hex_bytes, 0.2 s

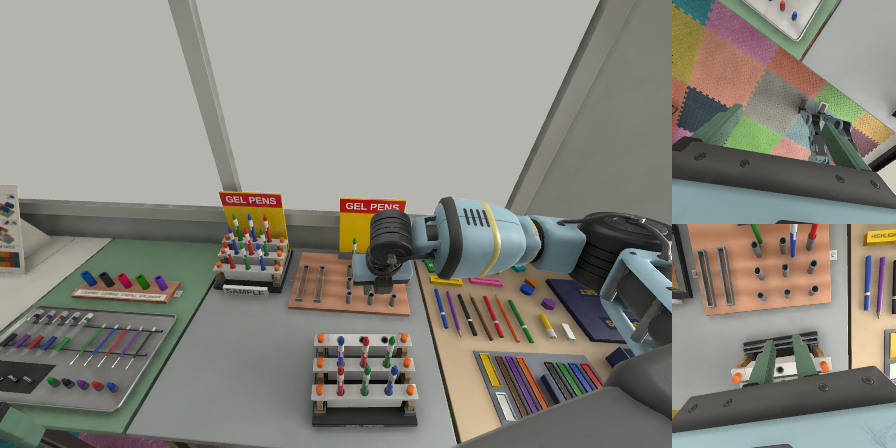R 88 467 387, -1 96 28, 100 0 5, 25. L -447 412 89, -1 100 0, 96 1 27, 110. Base. Head -16 36. Camera 648, 0 59 81, 100 0 0

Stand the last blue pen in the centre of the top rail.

A278AB8C98127ED7B7C63800800800800800800000800800800800800
